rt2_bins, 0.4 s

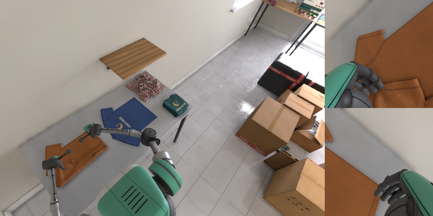R 667 -99 82, -1 0 -100, 100 2 -1, 39, tips 15 20 124, 21 74 126, 4 74 125, -13 74 121, -27 76 109. L 631 157 39, -22 0 -98, -98 -1 22, 39, tips 15 -20 124, 21 -74 125, 4 -74 125, -12 -74 122, -28 -76 109. Base. Camera 10 48 1225, 33 -50 -80, -73 -67 11

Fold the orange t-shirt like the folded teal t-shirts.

0 128 128 128 128 128 128 150 128 128 128 128 128 128 128 128 128 128 128 128 128 128 128 151 123 147 127 102 127 165 128 127 128 128 130 128 128 129 128 128 130 128 128 130 128 128 128 128
